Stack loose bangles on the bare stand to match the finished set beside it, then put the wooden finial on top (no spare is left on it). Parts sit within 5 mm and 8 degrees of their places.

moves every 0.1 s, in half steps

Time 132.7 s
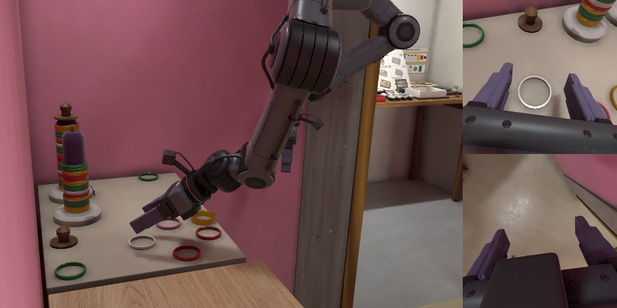C517 R547622628500600500515500599094e623519636 L455614505419557513515500599072e529519449

hold
L500502500
hold
L498506500
L492514501
L490528503
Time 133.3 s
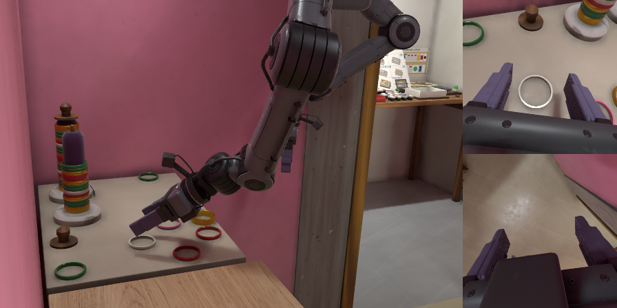C517 R547622628500600500515500599094e623519636 L455616505419557513515500599072e529521449

L490540503
L494540501
L498530500
L500518500
hold
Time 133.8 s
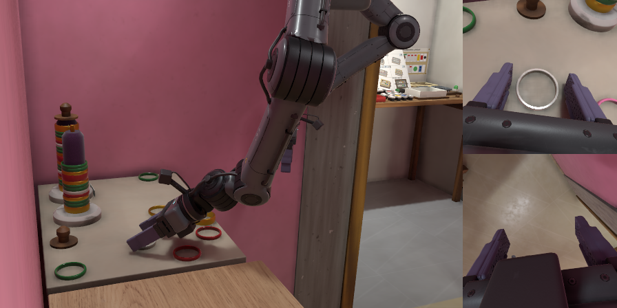C517 R547622628500600500515500599094e623519636 L453625505419557513515500599072e529526455

hold
L500500498500500500482
hold
hold
hold
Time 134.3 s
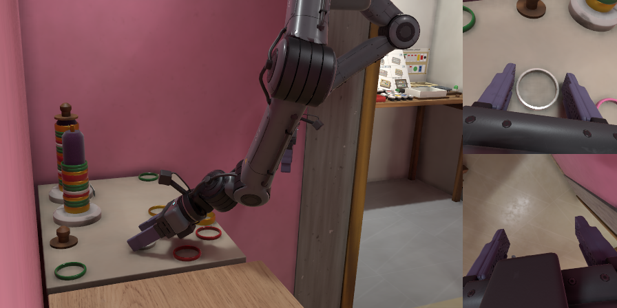C517 R547622628500600500515500599094e623519636 L453625505419557513515500599059e529526455

hold
hold
L500498500
L500486500500500500495
L498468502
L487446509
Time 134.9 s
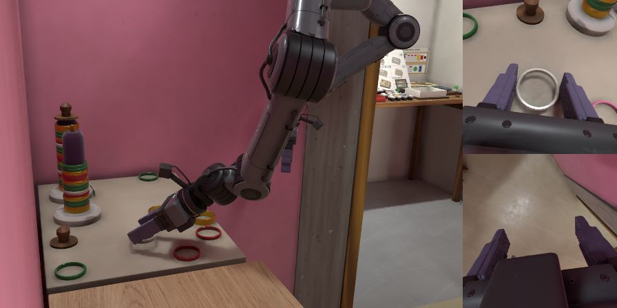C517 R547622628500600500515500599094e623519636 L453620506419557512515500599059e529524453

L474428519
L462414526
L457408530
L453406533
L453408535
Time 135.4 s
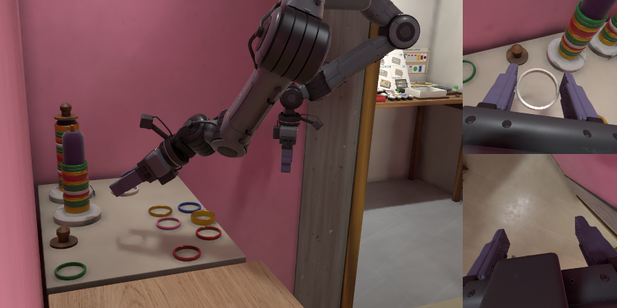C517 R547622628500600500515500599094e623519636 L442595514419557512515500599059e524515446

L451410537
L449410537
L446412539
L444416542
L440422544
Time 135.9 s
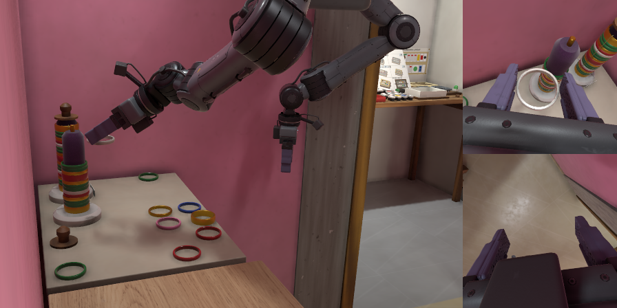C517 R547622628500600500515500599094e623519636 L427571525419557512515500599059e516511445

L434434549
L431458551
L433484551
L450506539
L468516523
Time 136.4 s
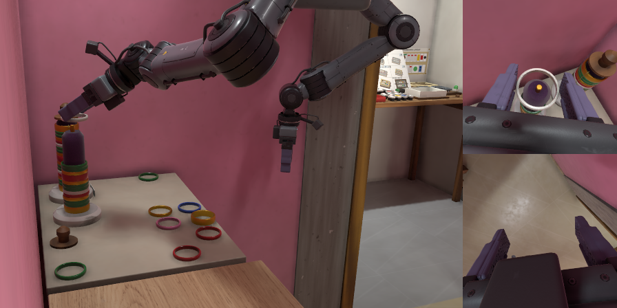C517 R547622628500600500515500599094e623519636 L410565537419557512515500599059e505518456

L487512509
hold
L500502500
hold
L500502500
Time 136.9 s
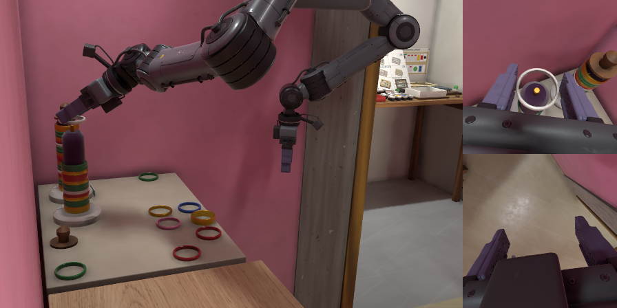C517 R547622628500600500515500599094e623519636 L409566538419557513515500599059e504519457

L500514500
L498532500
L498550500
L500562500
L502574500
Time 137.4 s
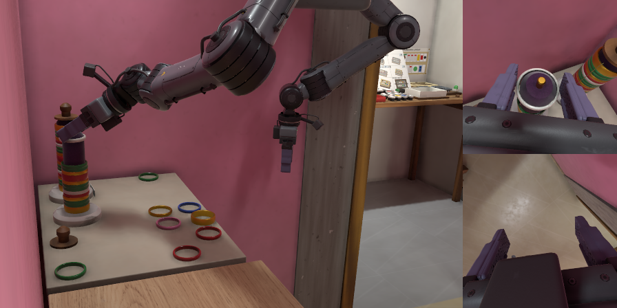C517 R547622628500600500515500599094e623519636 L409578538419557513515500599059e504522460

L502576500
L500558500
L500536500
L500516500
hold
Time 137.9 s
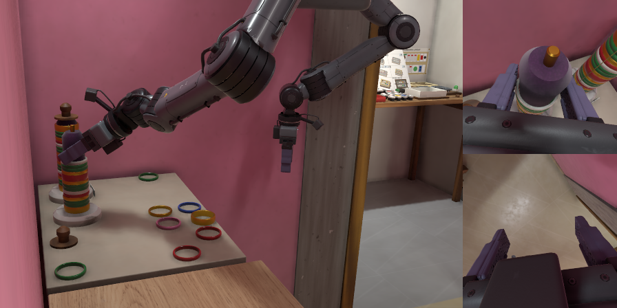C517 R547622628500600500515500599094e623519636 L409590538419557513515500599059e505526465

hold
L500500500500500500513
hold
hold
hold
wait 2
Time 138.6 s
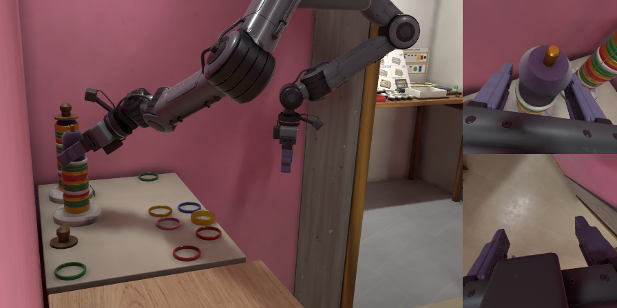C517 R547622628500600500515500599094e623519636 L409590538419557513515500599072e505526465

L510500497
L524500496
L545504488
L570510475
L585520462
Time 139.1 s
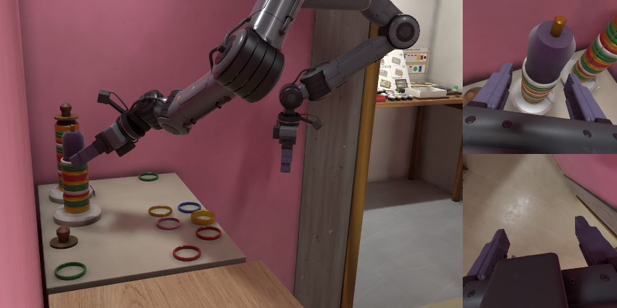C517 R547622628500600500515500599094e623519636 L419591535419557513515500599072e510525460

L586526454
L584530450
L581532446
L581534446
L581534444
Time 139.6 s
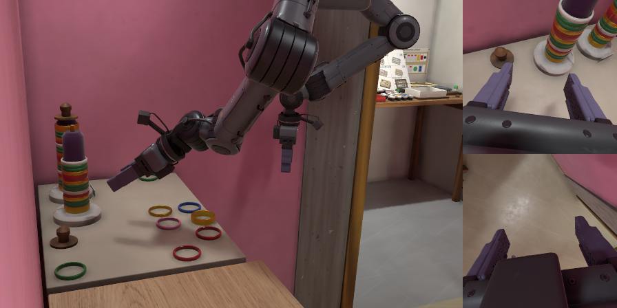C517 R547622628500600500515500599094e623519636 L443599520419557513516500599072e522520450

L581534444
L581534444
L579534444
L579534442
L579534444
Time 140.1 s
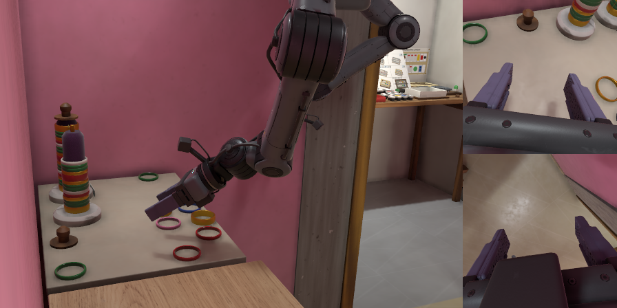C517 R547622628500600500515500599094e623519636 L465608504419557513516500599072e531515445

L579532448
L566526457
L545518470
L525510484
hold
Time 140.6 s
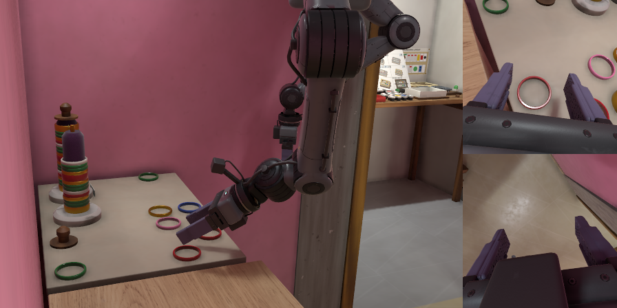C517 R547622628500600500515500599094e623519636 L480614494419557513516500599072e538514444

hold
hold
hold
L496510500
L492522501
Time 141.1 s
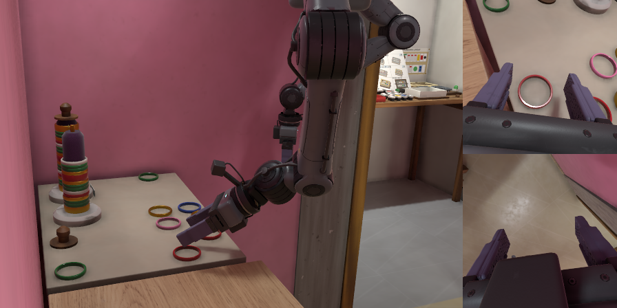C517 R547622628500600500515500599094e623519636 L480616494419557513515500599072e538515444

L490536503
L492544503e494530523
L496538500
L498524498
hold
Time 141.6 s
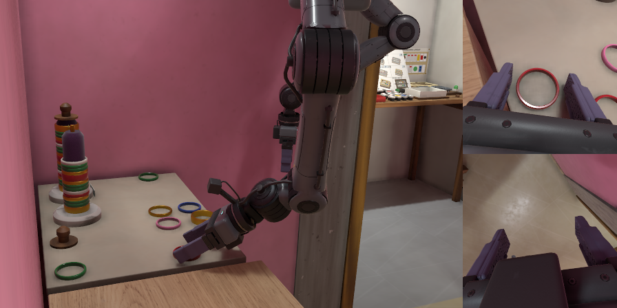C517 R547622628500600500515500599094e623519636 L479625494419557513516500599072e537521449

L500502500
L500500500500500498482
hold
hold
hold
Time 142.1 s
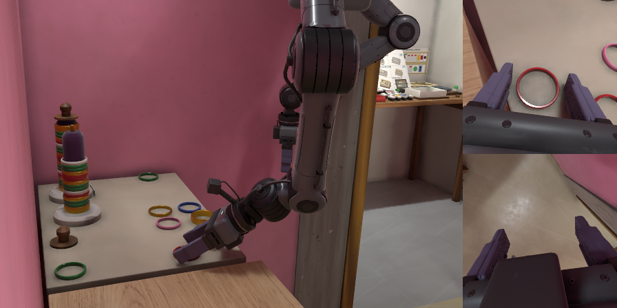C517 R547622628500600500515500599094e623519636 L479625494419558513516500599071e537521449

hold
hold
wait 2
L500498500
L498486500
L496470502
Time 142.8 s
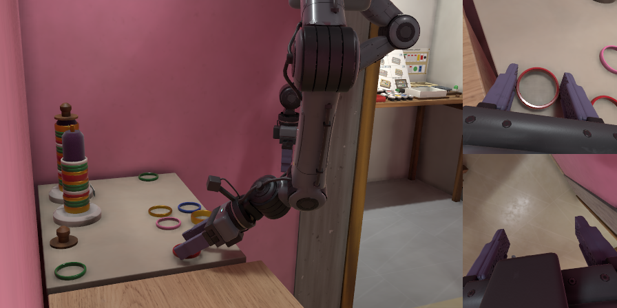C517 R547622628500600500515500599094e623519636 L479623494419558513515500599059e537520448

L483450510
L466434521
L451428529
L441428536
L440428540
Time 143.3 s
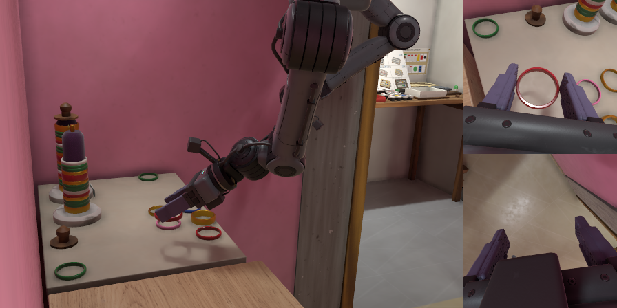C517 R547622628500600500515500599094e623519636 L467604502419558512515500599059e532512442

L436428540
L433432539
L434434541
L434436543
L432436543
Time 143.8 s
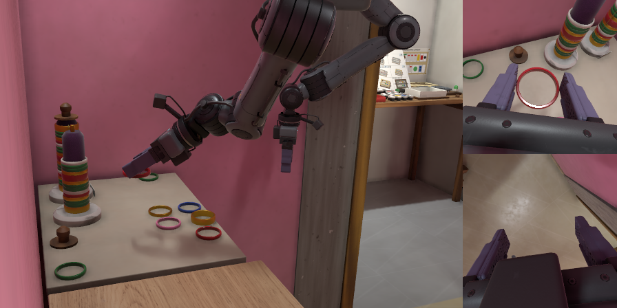C517 R547622628500600500515500599094e623519636 L448585513419558513515500599059e524508441

L430438543
L430440543
L430442545
L428444547
L424448547
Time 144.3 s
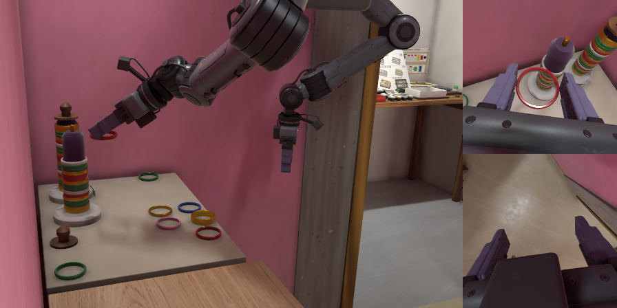C517 R547622628500600500515500599094e623519636 L428569526419558512515500599059e515510444

L422454548
L424470545
L430488543
L449504533
L470514521
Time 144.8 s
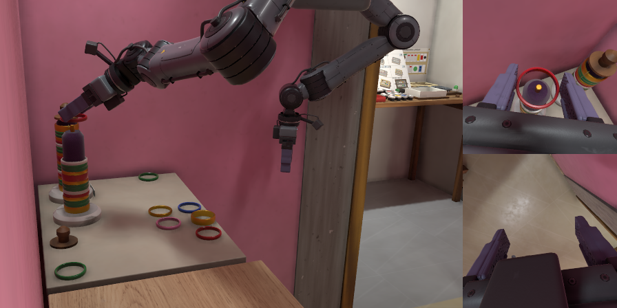C517 R547622628500600500515500599094e623519636 L410565537419558513515500599059e504517455

L487510507
L498504502
hold
hold
L500514500
L502530498
